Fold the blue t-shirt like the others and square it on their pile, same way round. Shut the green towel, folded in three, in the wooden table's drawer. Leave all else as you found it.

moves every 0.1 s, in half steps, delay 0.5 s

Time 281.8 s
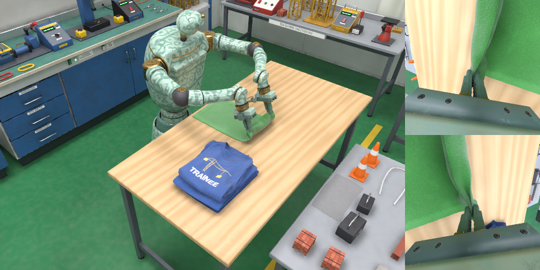C541 R558794599529593476576463447007e472738595 L590794638529593476434537565005e577739724

R466514530512502514500 L469514531512500514500
R467516527512502514500 L470516528512500514500
R470520525512502514500 L471518527512498514500
R474522523512502514500 L472522524510498515500
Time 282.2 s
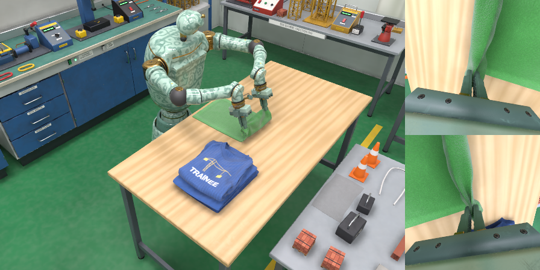C541 R552793604523595481578470445007e470736594 L585793644523595481431530566005e578737727

R476526522511502512500 L475526521510498515500
R478528519511502512500 L478528519511498512500
R481528515508502511500 L482530517510498510500
R486526512507502510500 L484528513507498510500
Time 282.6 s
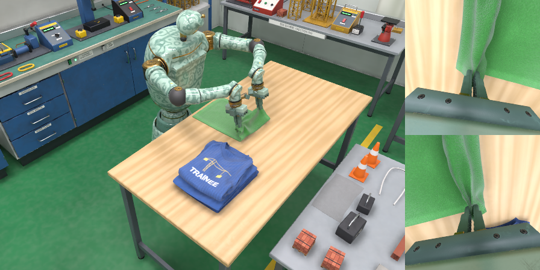C541 R545796610514598489579482442007e469736593 L578796650514598488428518567005e579737729

R490522510507500508500 L489520508505498509500
R492514507505500504500 L494512506503500505500
hold
L498500501
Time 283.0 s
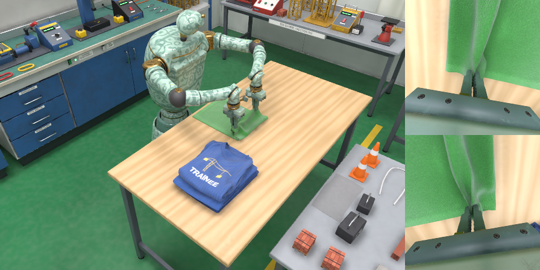C541 R540802614505600496579494439007e469739593 L573802654505600496426506567005e579740728

hold
R500500500
hold
hold
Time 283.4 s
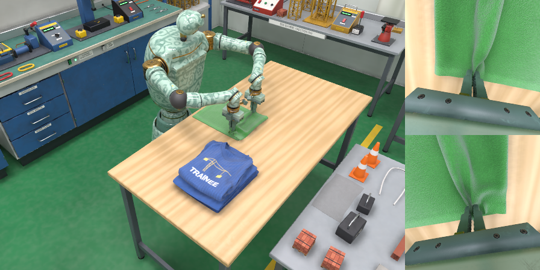C541 R538806616500600500579500439007e470741594 L572806656500600500426500567005e579742728

R498496501502500504500
R496492502506500506500
R495488503507500510500
R493484504509500513500
R491480505513500516500
R491480505513500516500 L498500501501500502500
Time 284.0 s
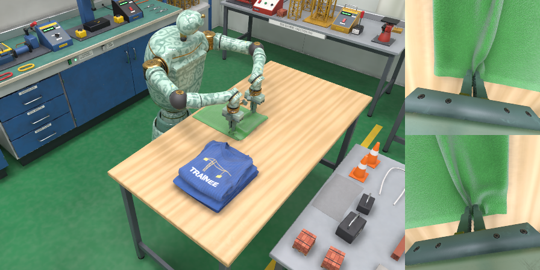C541 R538806616500600500579500439007e470741594 L572806656500600499425501567005e579742728

R489482506514500517500
R488484507514500517500
R488486507513500516500 L501498502
R489488506512500514500
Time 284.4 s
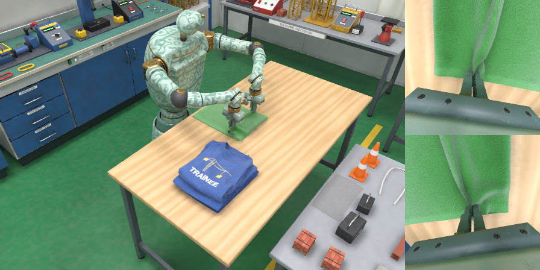C541 R537803616491599508579512439007e472739595 L572806656500600499425501567005e579742728

R491490505508500511500
R495494503507500508500
R496498502
hold
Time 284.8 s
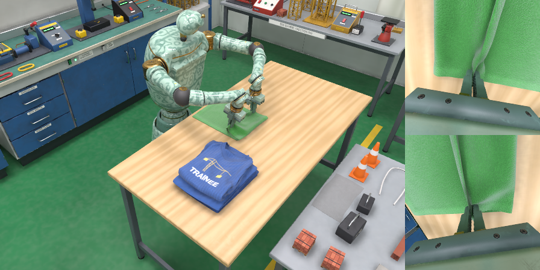C541 R535800618480597516577525441007e475738597 L571807656500600500426500567005e579742728

hold
hold
hold
R496502502
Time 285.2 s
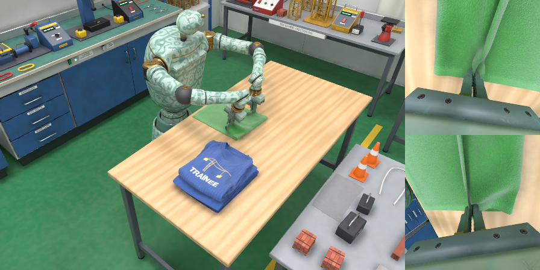C541 R534799618474594522575534443007e477738598 L572806656499600500426500567005e579742728

R497506504
R497510504
R498514505 L498500501
R498516505499500498500 L498502501
R500514504496500497500
R504510500495500496500
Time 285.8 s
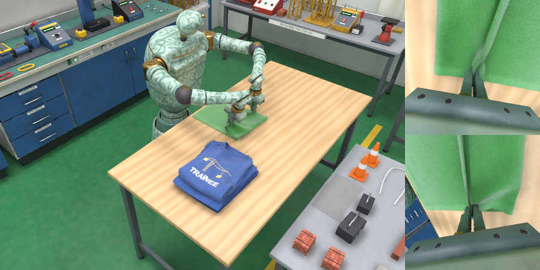C541 R534800619474594522574534443007e477738598 L572806656500600500425500567005e579742728

R508508498494500494500 L498500501
R509506495494500494500
R506506494494500494500 L498502501
R504506495495500491500
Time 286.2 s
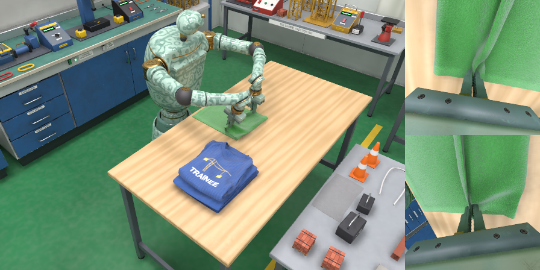C541 R534803619474594521575533443007e476740598 L572807656500600500425500567005e579742728

R504504495495500491500
R505504497494500494500 L499500498
R504506498494500494500e496494497
R502506499493500492500 L498502501
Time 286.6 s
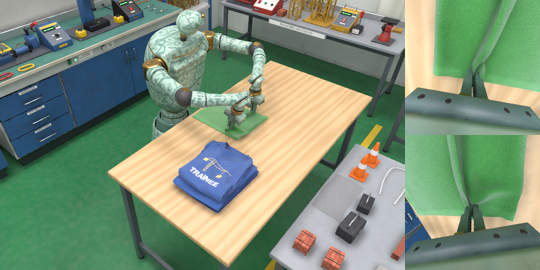C541 R536805619478596518576528441007e476741598 L572807656500600500425500567005e579742728

R501504497493500492500
R501504497493500492500
R504504498493500492500 L500500500
R502502499494500494500 L500502500
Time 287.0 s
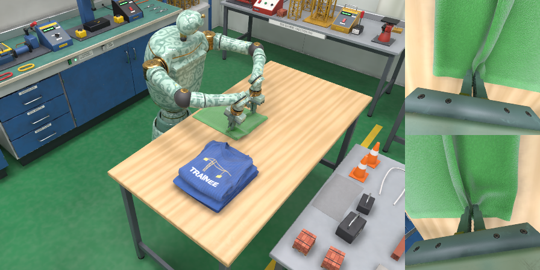C541 R537806618483598514577522441007e475741597 L572808656500600500425500567005e578742728

R502502499494500494500
R501502497494500494500
R502502499496500493500 L498500501
R500502500497500495500
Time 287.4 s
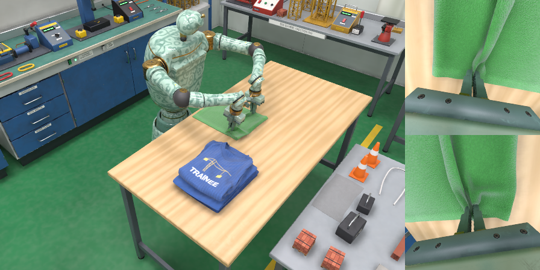C541 R537807617489599510578515440007e473741596 L572808656500600500425500567005e578743728

hold
R500500500499500498500
hold
hold
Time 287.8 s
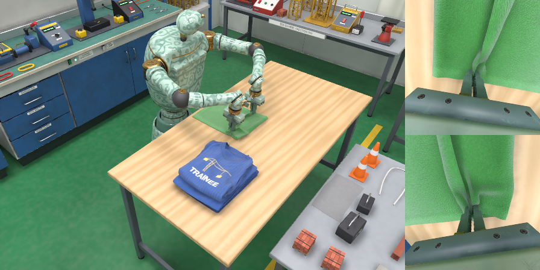C541 R538808617493600506579509439007e472741595 L572808656500600500425500567005e578743728

R498500501500500500509 L498500501500500500511
hold
hold
hold
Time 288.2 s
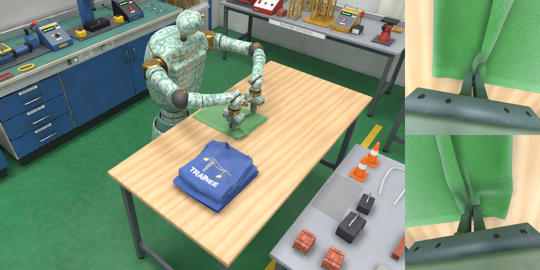C541 R538808617495600505579507439007e471741595 L571808656500600500425500567005e578743728

hold
hold
hold
hold
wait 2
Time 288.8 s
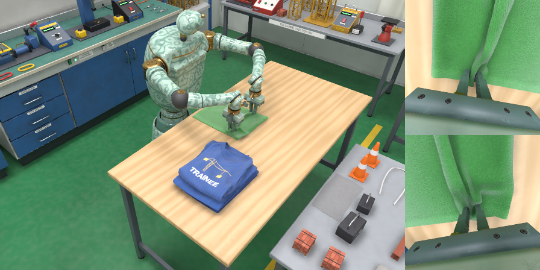C541 R538808617495600505579507439016e471741595 L571808656500600500425500567016e578743728

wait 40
R500498500500500500504 L498498501500500500504
R498498501497502499500 L497498504
R496498505 L494498506500498500511
R489500508498502496500 L488498511500496500500
R485500510496502493521 L482498517500496500511
R482498512494504494500 L479498520500496500500
R478498514494504494500 L476498522
R475498516 L474500523502498499500
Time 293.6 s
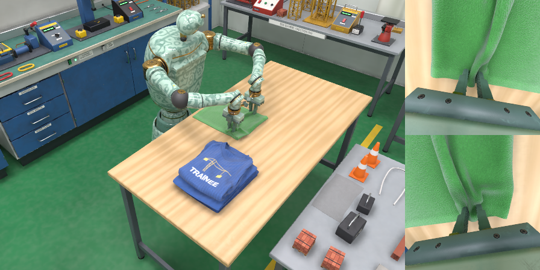C541 R537808617495600504578506438020e471741595 L571808657499600500425500566031e578743728

R474498519499502498504 L474498523502498499505
R472498520 L475498521500500500500
R471500522 L473498521
R471500522 L474500523
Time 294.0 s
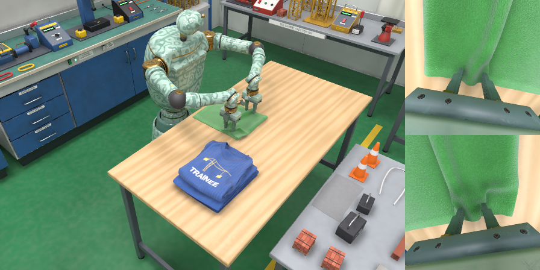C541 R533808620500600500577500436041e467740592 L566808661500600500423500564042e580742731

R472498520501498502505 L474498523500500500504
R472498520 L476498522
R471498522 L476498522
R473498521 L475496521
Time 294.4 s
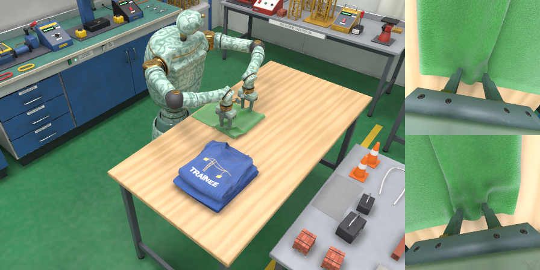C541 R528808624501600500577499436045e464739591 L561808665500600500423500564047e580741734

R474496519500500500504 L475492521500500500504
R474490519 L476488520
R475486521 L477484521
R475484521 L477482521
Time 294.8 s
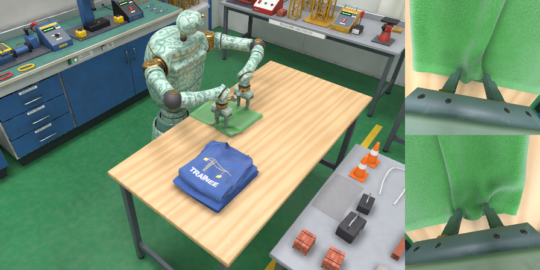C541 R522808628500600500577500436050e462738589 L556808670500600500423500564051e581740737

R474482519500500500504 L476482520501500502504
R474482519 L475484521
R476484518 L475486521
R476486520 L476488522
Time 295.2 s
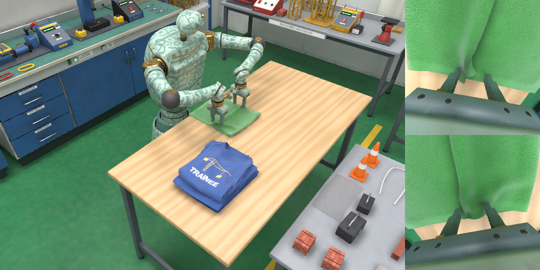C541 R517806632500600500577500436054e460737589 L551806674500600499423501564055e582738739

R475490521501500502503 L476490522500500500503
R473494521 L475494521
R472494520 L475494521
R474494519 L475496521
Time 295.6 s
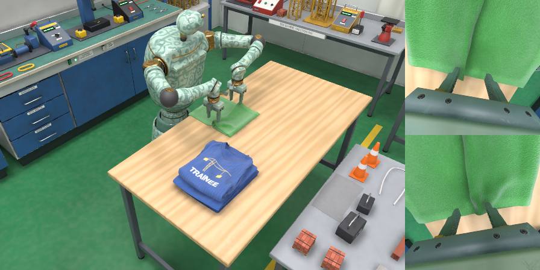C541 R511802636501600500577500436058e458734588 L546802679500600500423500564059e582735741

R473496521 L476496522
R474498523 L474496523
R473498521500500500503 L473496521502500499503
R475496521 L476498518
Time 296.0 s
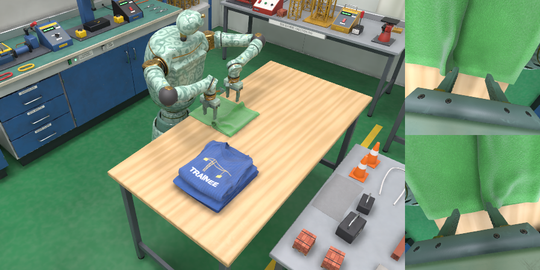C541 R506801640500600500577500436061e457732588 L541801683500600500423500564062e582733742

R479498516 L479498516500500500500
R486498512 L484498513
R490500507 L491500509
R493500504 L496500505
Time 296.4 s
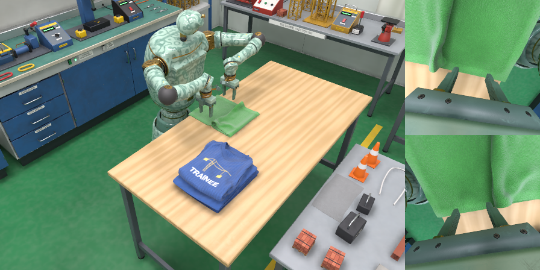C541 R500800645500600500577500436064e457730588 L535800688500600500423500564062e582732742

R496500502
hold
hold
hold
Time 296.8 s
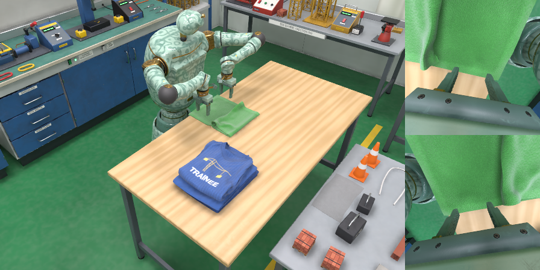C541 R497800647500600500577500436064e457730588 L533800690500600500423500564065e582731742

hold
R504498498 L503498496
R509496495 L508496493
R513494491499500498500 L514496488
R518494488 L520494482499500498500
R525494484 L524494478
R529494482499500498500 L527494474
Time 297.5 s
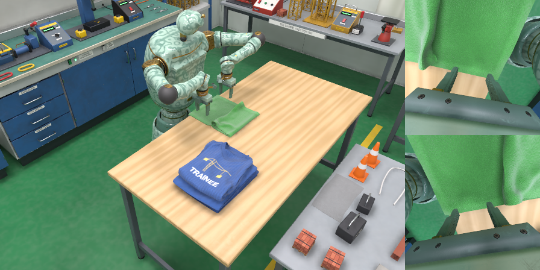C541 R497800647500600500577500436064e457730588 L533800690500600500423500564065e582731742

R529496482 L529496473499500498500
R529498482497500499500 L529496473
R529498482 L529498473497500499500
R529498482498500496500 L529498473496500497500
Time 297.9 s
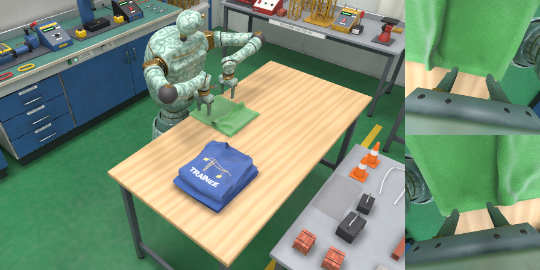C541 R500799645501600500577499436064e457729588 L536799687501600500423501564065e582731742

R530498484 L529498473
R529498482 L528498471
R533502482497500499500 L529502470499500498500
R533508482 L531506469
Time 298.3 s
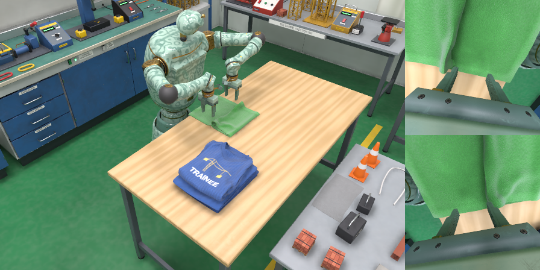C541 R507799641501600499577498436064e458729589 L542799681501600499423501564065e582732741

R528512485498500496500 L529510470
R521516489 L524512473497500499500
R511520494 L514518483
R504524498 L506524494499500498500
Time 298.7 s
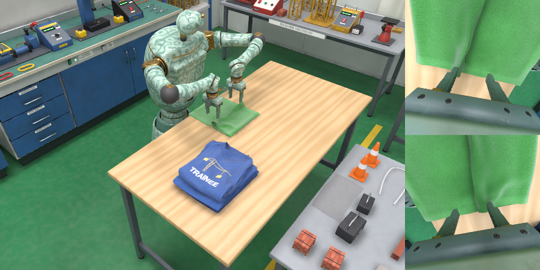C541 R513799637502600498577497436064e460730589 L549799675502600498423503564065e581732739

R500528500 L500530500
R498528501 L498530501499500498500
R498524501 L498526501
R498514501 L501516502
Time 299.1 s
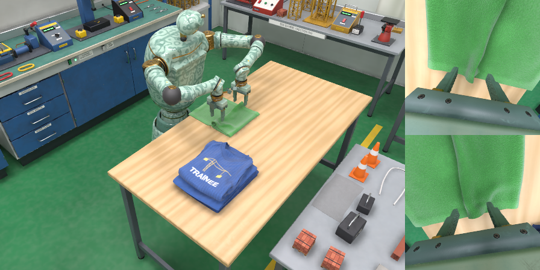C541 R519802634504600497577495436064e462733590 L554802669503600497423504564065e581735736

R498506501 L501508502
hold
hold
L498498501
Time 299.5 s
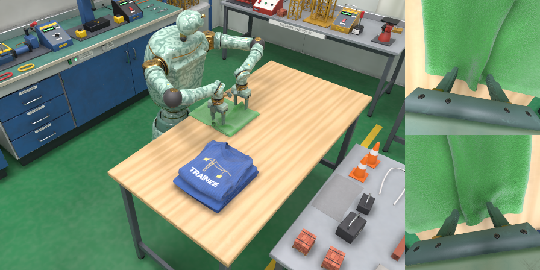C541 R519808634504600497577495436064e463737590 L555808668504600497423505564065e581739736

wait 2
R500500500 L500500500
R500504500 L500504500
R498506501 L498506501
R498506501 L498506501500500500497
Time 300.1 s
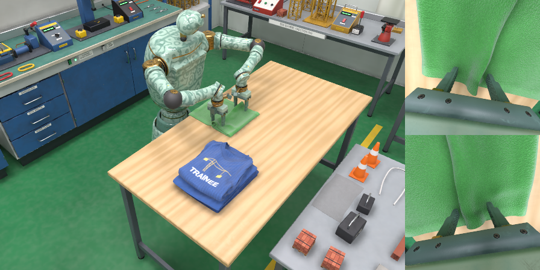C541 R519809634504600497577495436064e463738590 L555809669504600497423505564065e581740736

R500504500 L500506500500500500509
R500504500 L500506500
hold
R500504500
hold
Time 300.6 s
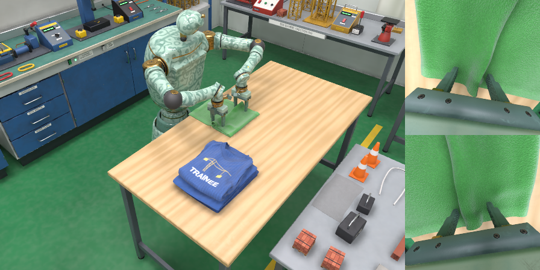C541 R519810634504600497577495436064e463739590 L555810669504600497423505564065e581741736

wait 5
R500504500500500500506 L500504500500500500506
R504504498 L504504498
R504504495501500502506 L504504495501500502507
R504504495 L506504494
R504504495500500500506 L505504497501500502505
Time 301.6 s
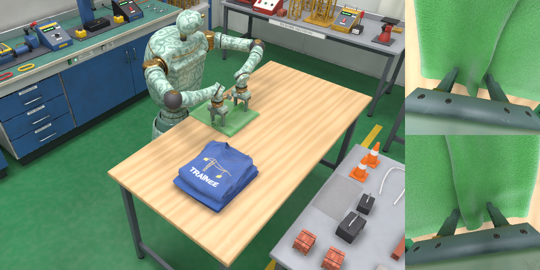C541 R519811634504600497577495436066e463739590 L555811669504600497423505564064e581741736

R506504494 L505504497
R506504494500500500506 L505504497500500500506
R506504494 L506504494
R504504495500502500506 L506504494500500500507
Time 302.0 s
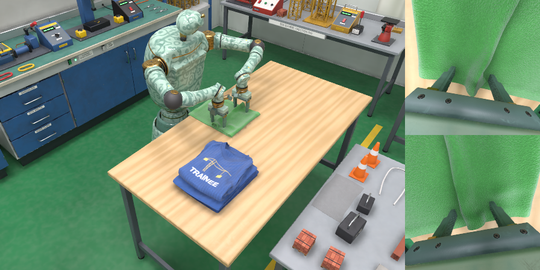C541 R520811633503600498577496436076e463739590 L555811668503600497423504564076e581741735

R506504494 L506504494
R507504496500500500506 L505504497500500500506
R506504494 L507504496
R504504495500500500506 L505504497500500500506
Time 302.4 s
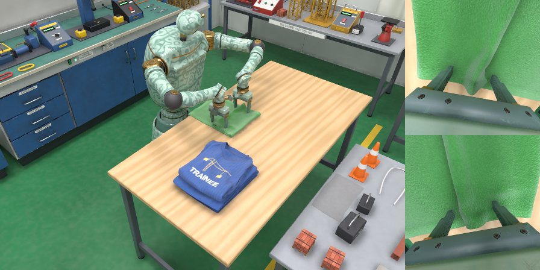C541 R521811632503600498577497436087e463739590 L557811667503600497423504564086e581742735

R504504495 L506504494
R505504497498500501506 L506504494502500499506
R506506494 L506504494
R504504495500500500500 L505504497500500500500
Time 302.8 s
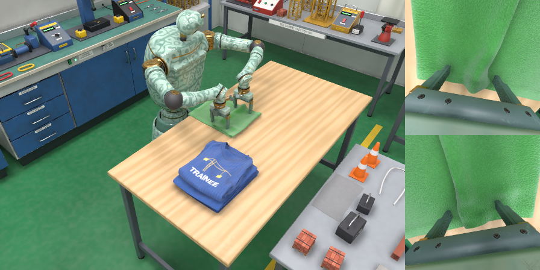C541 R522811631503600498577497436104e463739590 L558811666502600498423503564104e581742735

hold
hold
hold
R500504500500500500500 L500502500501500502500
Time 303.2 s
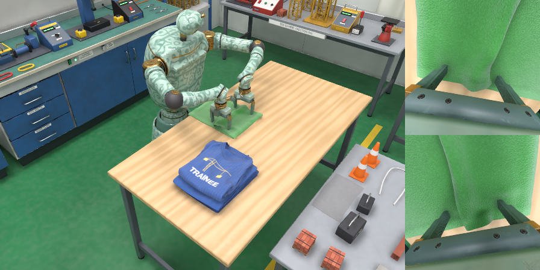C541 R523811630502600498577497436110e464739591 L559811665502600499423503564110e580742733

R500500500502500504500 L500498500502500504500
R501500497503500505500 L502498499505500504500
R504500495503500505500 L504498495505498504500
R507500492504500503500 L504500495
R509502491 L504502495501500502500
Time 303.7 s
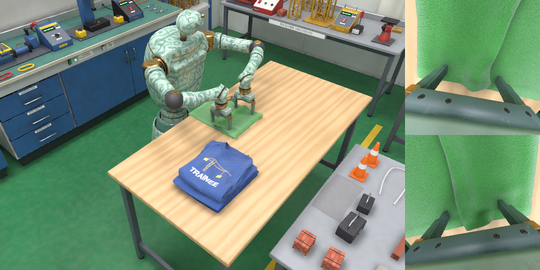C541 R523811630502600499577498436110e464740591 L559811665501600499423502564110e580742734

R507504492501500502500 L504502495
R507502492 L504502495
R507502492 L504502495501500502500
R509502491 L504502495
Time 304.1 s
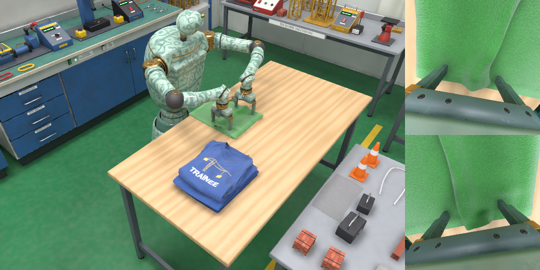C541 R524810629499600501577501436110e465739591 L560810664499600501423499564110e580742732

R510502493 L507502496
R508502493 L507502496
R508502493 L505502497
R507502492 L504502495
